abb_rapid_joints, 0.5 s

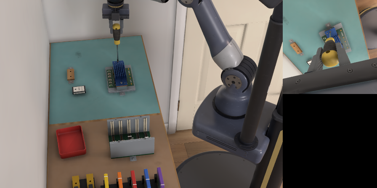R joints -1 43 53 0 84 -121, 620 14 216, 1 1 -100, -84 -53 -1, 31. Torso joints 482. Base. Camera -256 1214 1245, 38 -61 -69, -85 -53 0
MoveAbsJ [-1.2,42.9,52.9,0.5,83.6,-121.2], vmax, fine, tool0;
g_MoveTo 30.8;
Set_torso [481.6];
Set_base [0.0,0.0,0.0];

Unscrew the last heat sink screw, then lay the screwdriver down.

MoveAbsJ [-1.3,43.2,52.9,0.4,83.5,-158.4], vmax, fine, tool0;
g_MoveTo 0.0;
